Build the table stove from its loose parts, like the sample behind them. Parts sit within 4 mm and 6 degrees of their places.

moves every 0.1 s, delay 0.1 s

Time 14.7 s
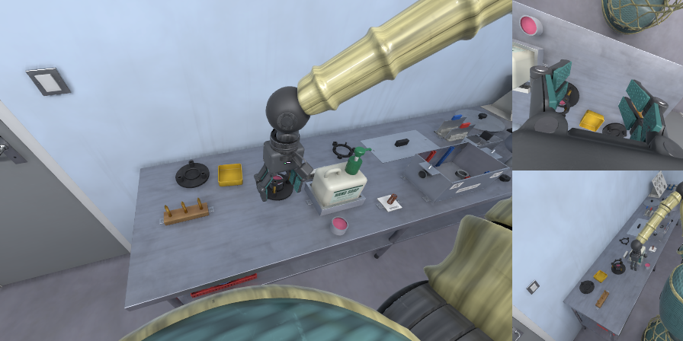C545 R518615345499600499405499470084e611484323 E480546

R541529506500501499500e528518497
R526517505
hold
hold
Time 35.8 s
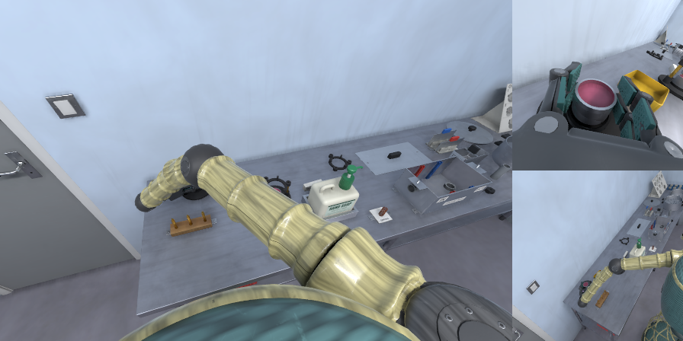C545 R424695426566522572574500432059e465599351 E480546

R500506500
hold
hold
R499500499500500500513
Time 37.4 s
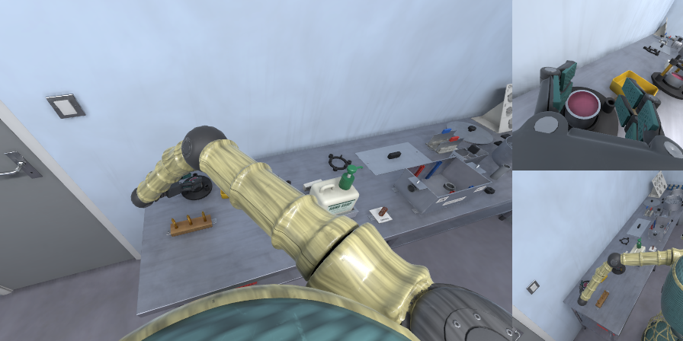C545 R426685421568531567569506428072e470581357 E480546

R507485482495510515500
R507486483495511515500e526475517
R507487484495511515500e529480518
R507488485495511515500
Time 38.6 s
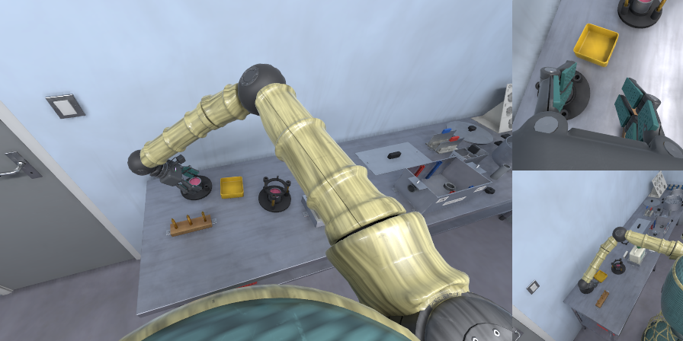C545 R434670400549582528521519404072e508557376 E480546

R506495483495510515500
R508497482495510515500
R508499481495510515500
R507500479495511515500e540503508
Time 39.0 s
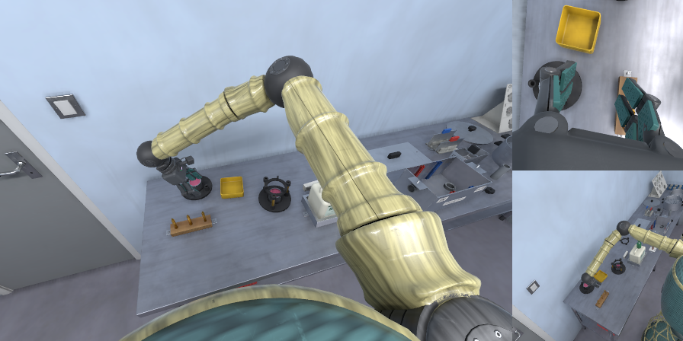C545 R436667392533593516504515401072e524555380 E480546

R508503479495510515500e543508508
R509506478494510515500
R510510476494510515500
R509514476495509514500
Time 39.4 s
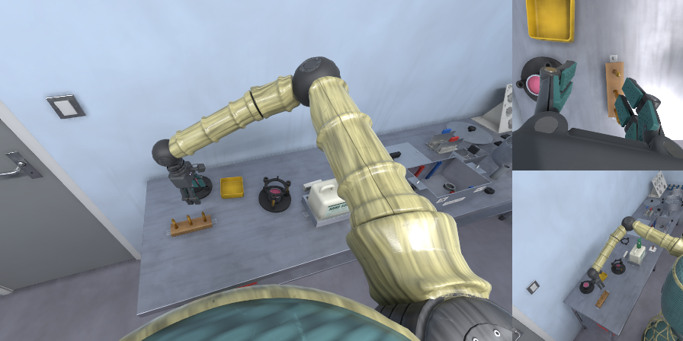C545 R440669383514599505486507401072e541559383 E480546

R507518481496507511500e530519503
R505521487497505507500e517519502
R503519493e506513501
R501513497e502509501
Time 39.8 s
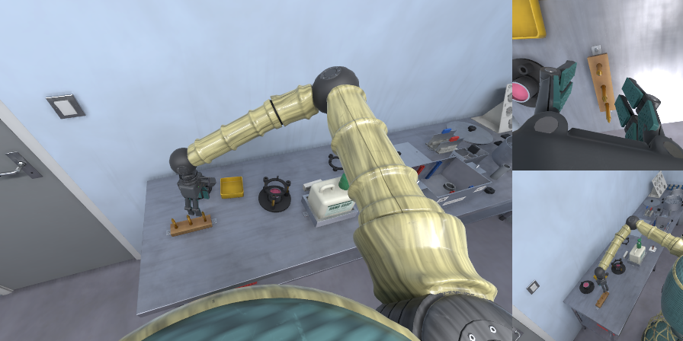C545 R443676376500600500477500403072e549565384 E480546

Re500506501
R500501500
R500501500
hold
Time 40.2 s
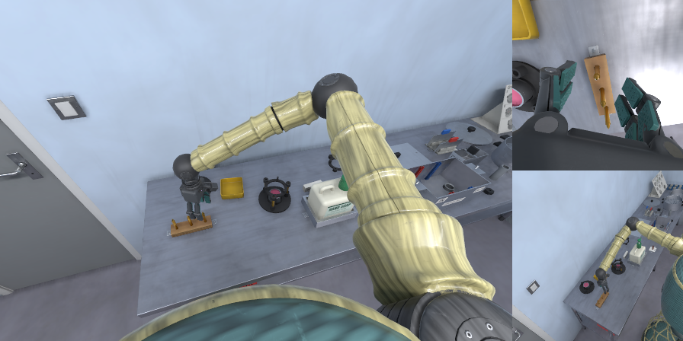C545 R443680376500600500477500403072e549568384 E480546

R500501500500500500470
R500509501
R501519501
R501526501e496516501
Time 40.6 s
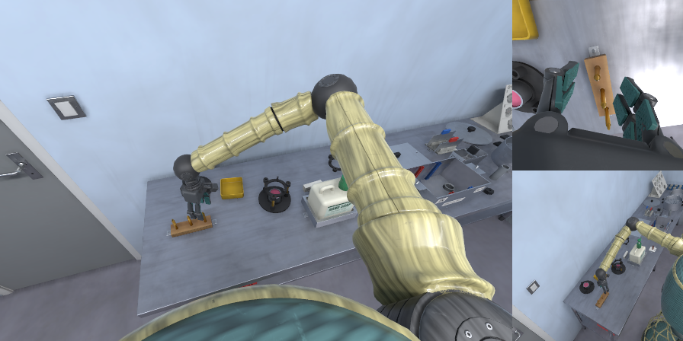C545 R443683376500600500477500403046e548570384 E480546

R500527501e497518500
R500523500e496516501
R501517499
R500506500
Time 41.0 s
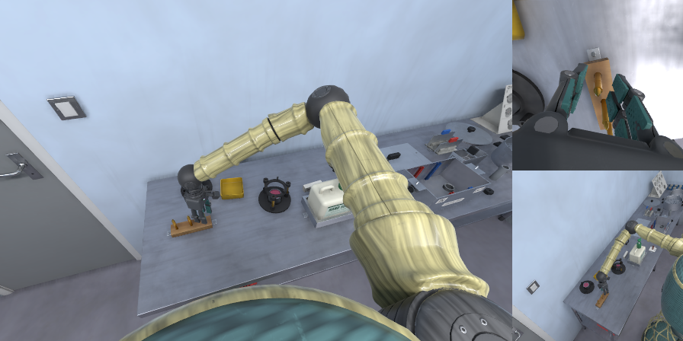C545 R443694376500600500477500403042e547576384 E480546

hold
hold
hold
R500500500500500500460
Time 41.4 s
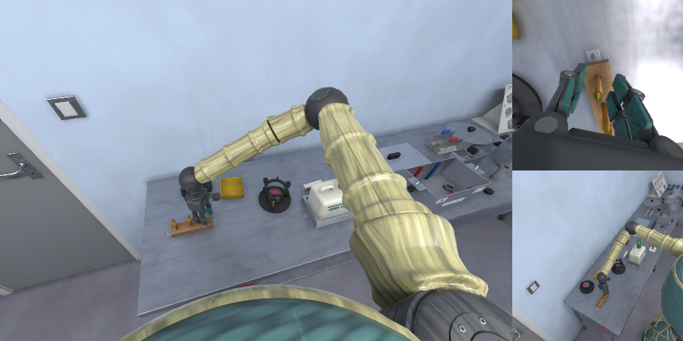C545 R443695376500600500477500403042e546577384 E480546

R500500500500500500460
R500500500500500500460
hold
hold
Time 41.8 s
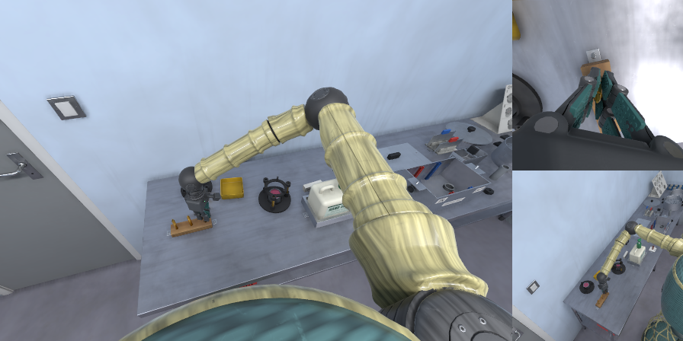C545 R443695376500600500477500403005e546577384 E480546

hold
R500497499
R500492499
R499485500
R499478502e506487500
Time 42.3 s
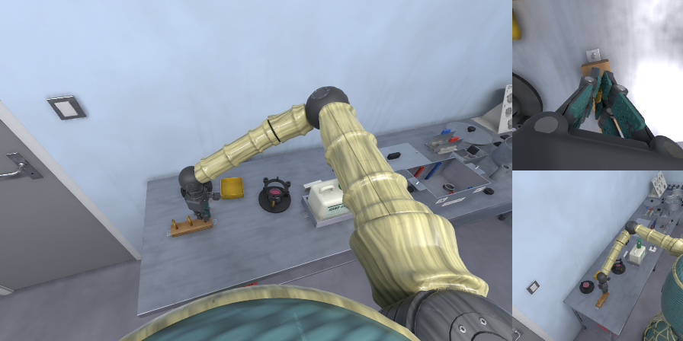C545 R443693376500600500477500403005e547574384 E480546

R497474509500502500500e506487500
R493474519500507500500e502488499
R489479529500512500500e496491499
R487485535500515500500e493497500
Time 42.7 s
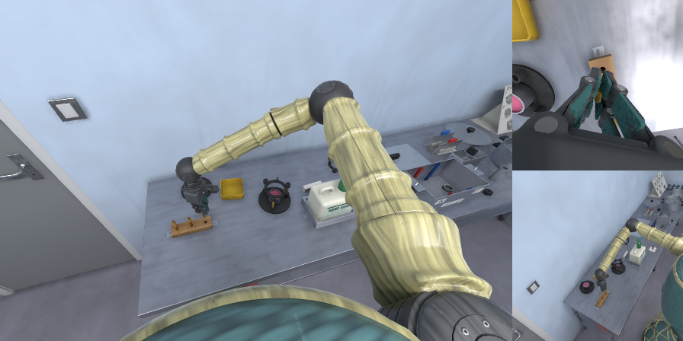C545 R441682382500600500470500405005e547569384 E480546

R486488538500517500500e490498500
R486493537501518500500e486502500
R487497534501518500500e486507500
R487496534501518500500e488503499
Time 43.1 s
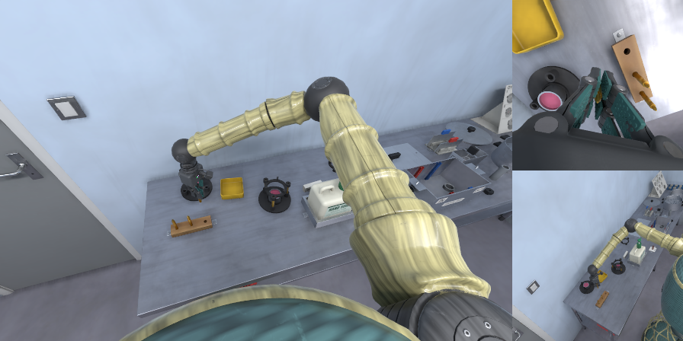C545 R435678398500600500447500415005e543570384 E480546

R488498533501518500500e486504499
R488497532501518500500e484504499
R488495532501518500500e484504499
R488498532501518500500e483507498
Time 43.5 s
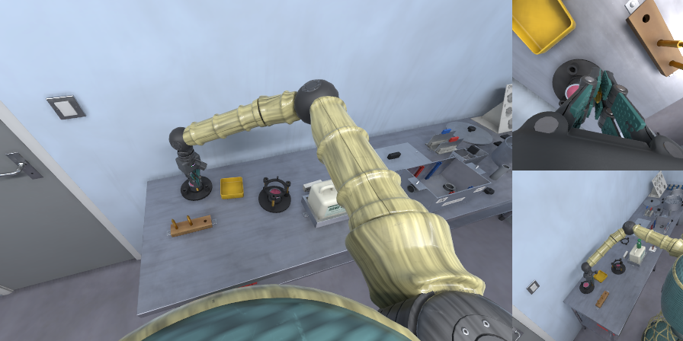C545 R430677412500600500426500433005e536573383 E480546

R488498534501518501500e481505498
R488499536501518500500e479509497
R486498538501517500500
R486506536501516500500
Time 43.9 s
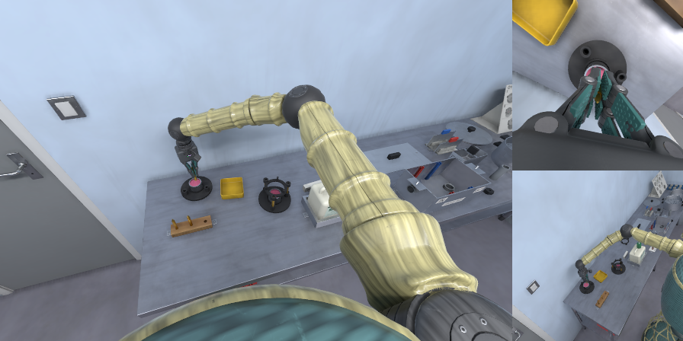C545 R425676427500600500411500455005e526576382 E480546

R487510533501513500500
R491516525501509500500e476522494
R495519514501505500500
R498515506
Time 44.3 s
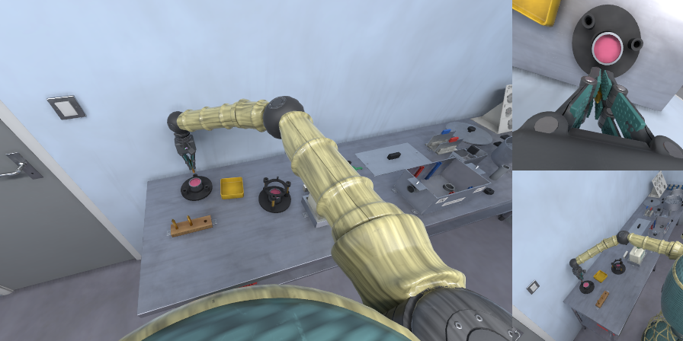C545 R421681440501600499404500471005e516585379 E480546

R499508501
R500502499
hold
hold
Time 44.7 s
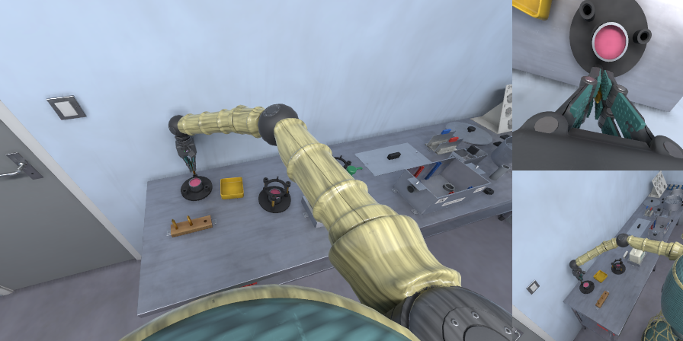C545 R420684441500600500404500472005e515586379 E480546

R500500500
R500502500
R500504500500500501500
R500506500
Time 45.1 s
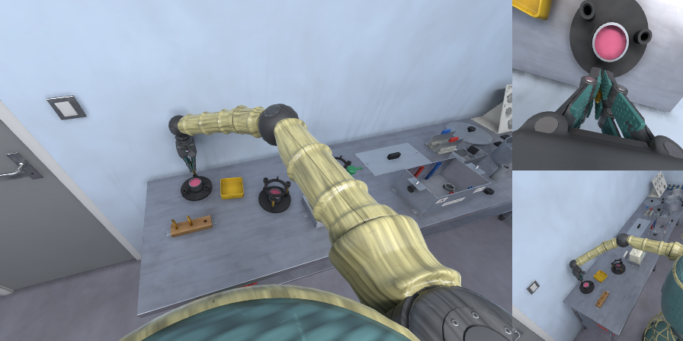C545 R420685441500600500404500472005e515586379 E480546

R500508500
R500511499
R499514499
R499515500
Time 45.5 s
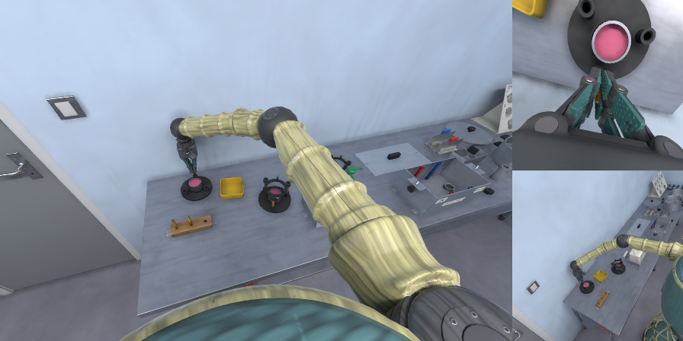C545 R420689441499600500404499472005e513589379 E480546

R500511500
R500506500
hold
hold
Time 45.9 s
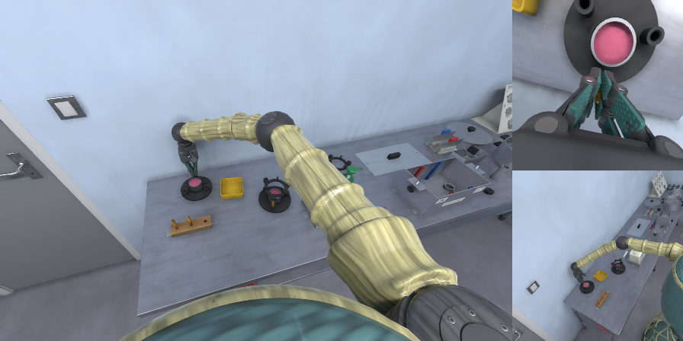C545 R420693441499600500404499472005e512591378 E480546

hold
R499500500500500500536
hold
hold
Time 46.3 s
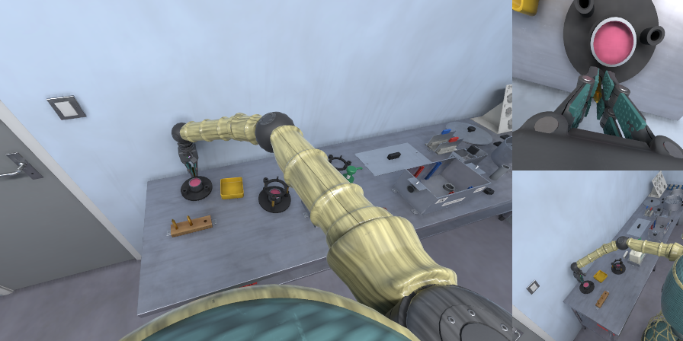C545 R420693441500600500404500472031e512591378 E480546

R500500499
hold
hold
R500496500
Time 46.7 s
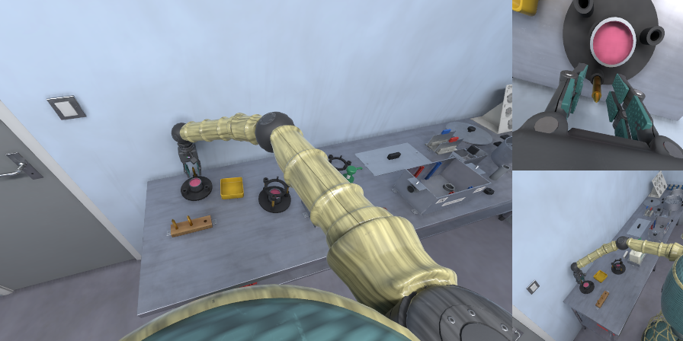C545 R420693441499600500404499472042e512591378 E480546

R500489500e504496502
R500479500e507490503
R500470500e507483504
R501466495e511477505
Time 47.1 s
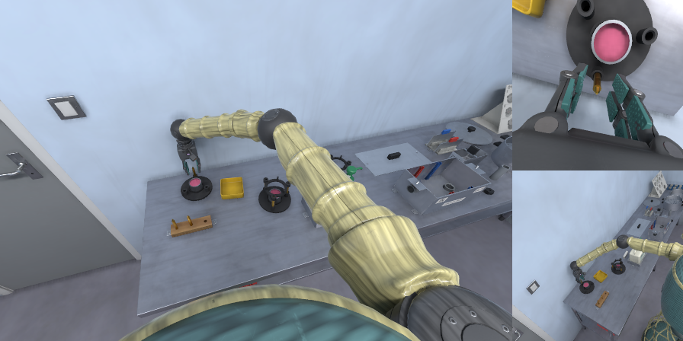C545 R420685441499600500404499472042e515587379 E480546

R502468486e516476506
R503474474
R505484461
R506491452e524480505
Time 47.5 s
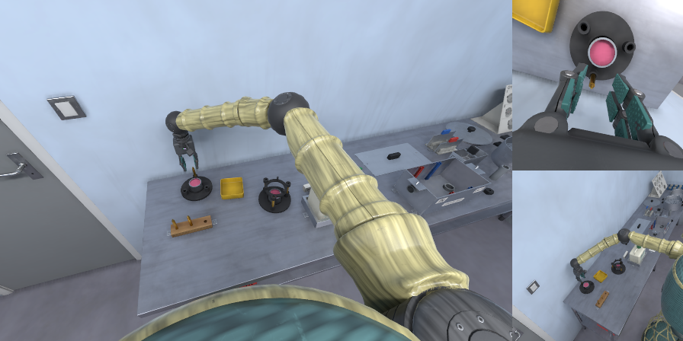C545 R421675430499600501404500472042e523576382 E480546

R507495447e522483504
R507499446e520484502
R507500446e516487502
R507501445e511488501
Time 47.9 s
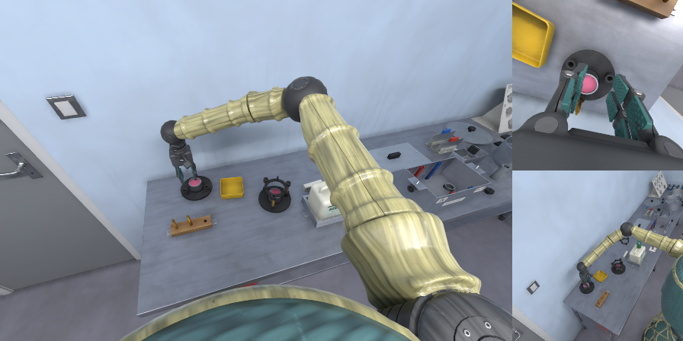C545 R424673408499600501404500472042e532568383 E480546

R507502445e509488500
R507505445e506493500
R506505448e504494500
R506511452e500499500
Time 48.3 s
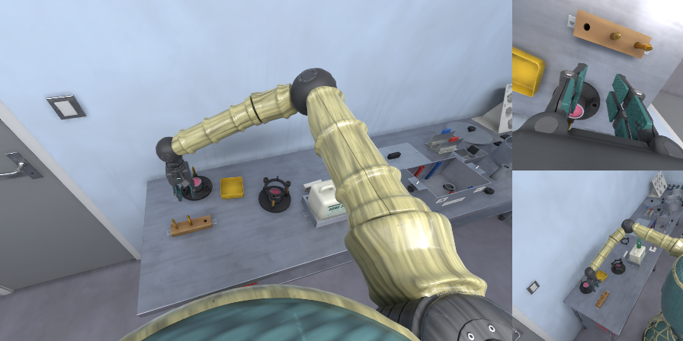C545 R427675385499600501404500472042e535564383 E480546

R505518460e496506500
R503523473e493510500
R501528487e492515500
R501529495e493518500
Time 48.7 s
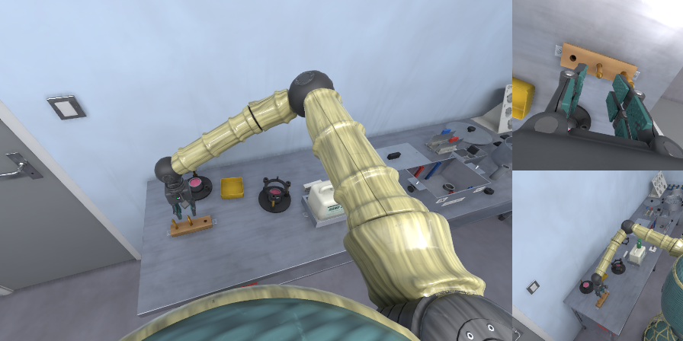C545 R429684373500600500404500472042e533567383 E480546

R500527499e495519501
R500522500e495514500
R500515500
R500509499
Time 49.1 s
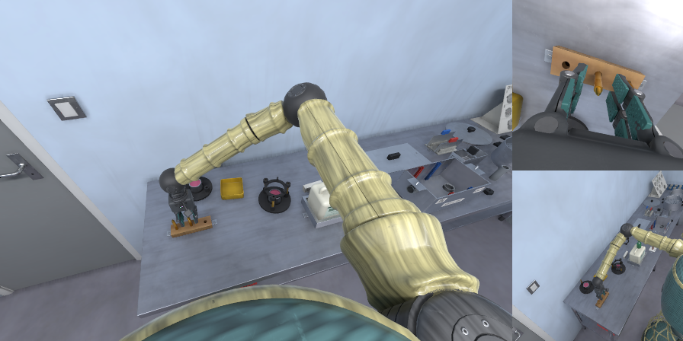C545 R429694372500600500404500472042e531573383 E480546

R499501500
hold
hold
R500500500
R500500500500500500460
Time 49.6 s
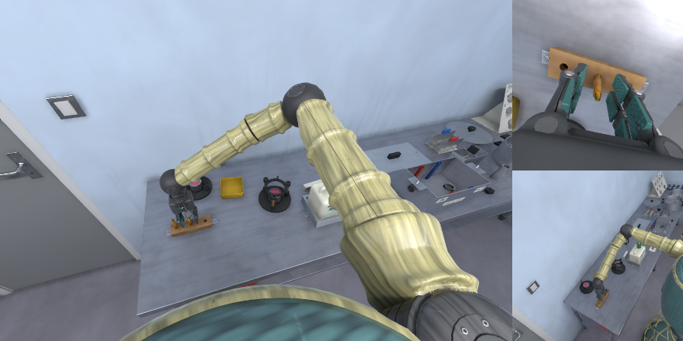C545 R429694372500600500404500472042e530573383 E480546

R500500500500500500460
R500500500500500500462
hold
hold
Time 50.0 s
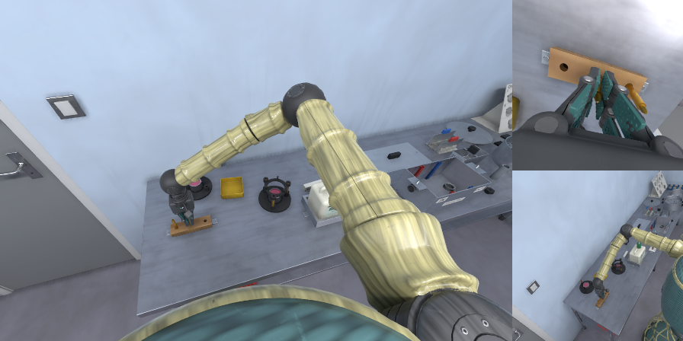C545 R429694372500600500404500472005e530573383 E480546

hold
R500497500
R500493500e503498501
R500486500e505494500
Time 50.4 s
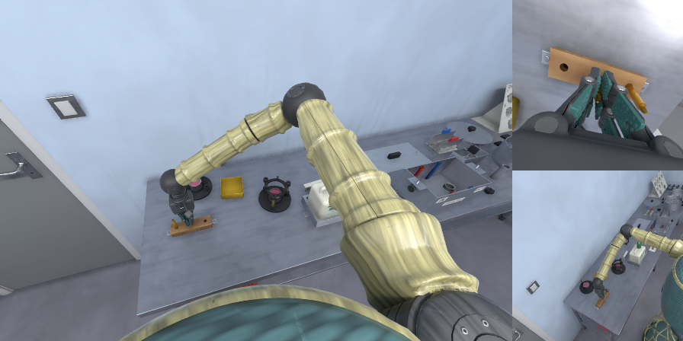C545 R429694372500600500404500472005e531573383 E480546

R500480501e504487500
R501475507e507485500
R502471518e512485501
R505477528e513490501
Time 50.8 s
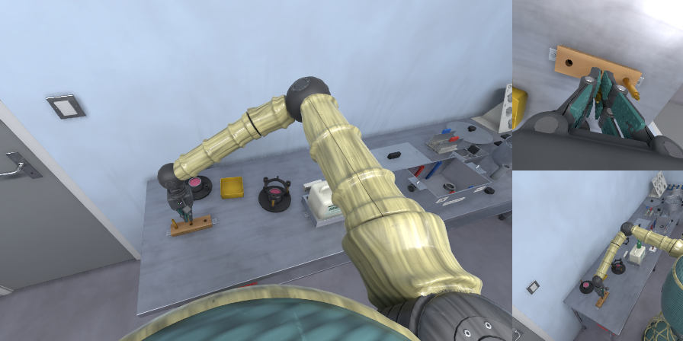C545 R429684375500600500404500472005e534567383 E480546

R507482539e513494501
R508488545e513499501
R508489548e509500501
R509493549e507503501
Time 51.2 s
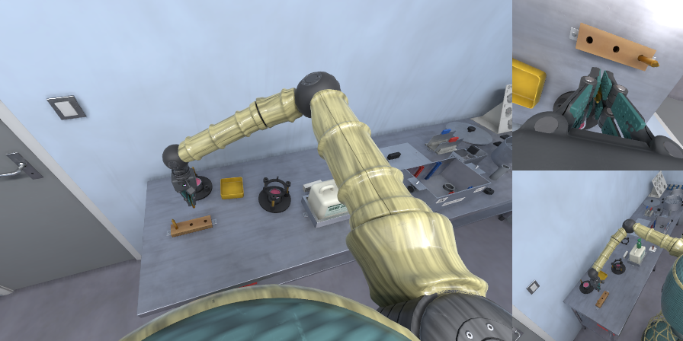C545 R432678391500600499404500472005e540566383 E480546

R509495549e505505501
R508499547501500500500e502508501
R507504544e500508500
R506510535e498510500
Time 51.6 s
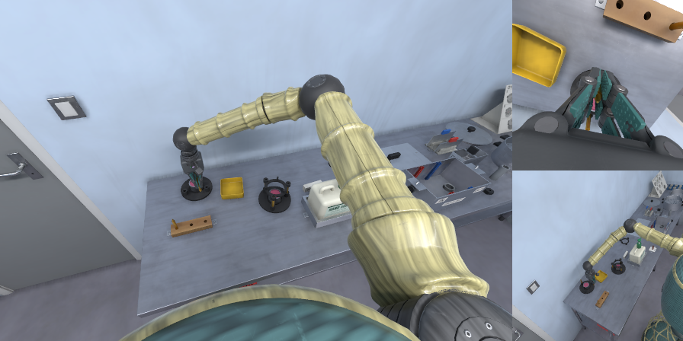C545 R436677412500600499404500472005e541570384 E480546

R504514524e497513500
R502515514e496511500
R501514505e497510500
R499506501
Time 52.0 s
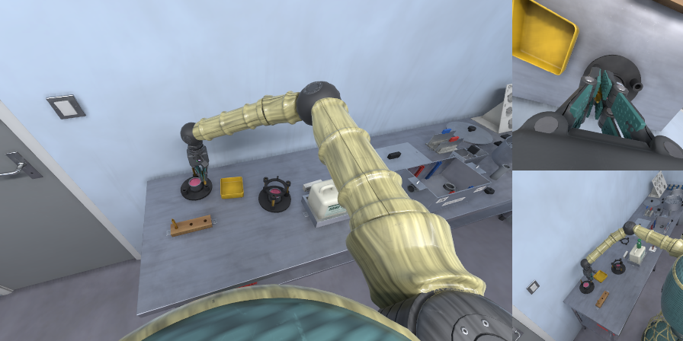C545 R438683422500600500404500472005e540574384 E480546

R500504499
hold
hold
R500499499
R500501499
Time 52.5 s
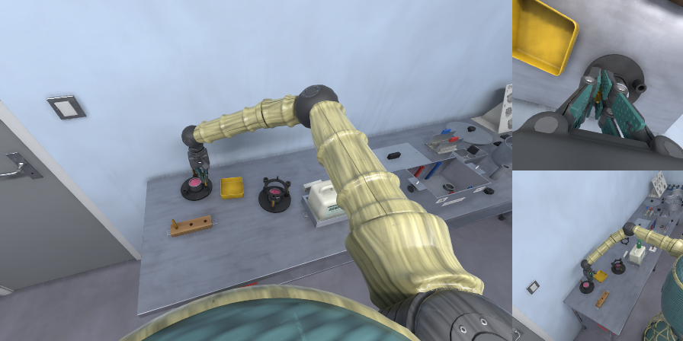C545 R437684422500600500404500472005e539575384 E480546

R500504500
R500507500
R500509500
R500511499
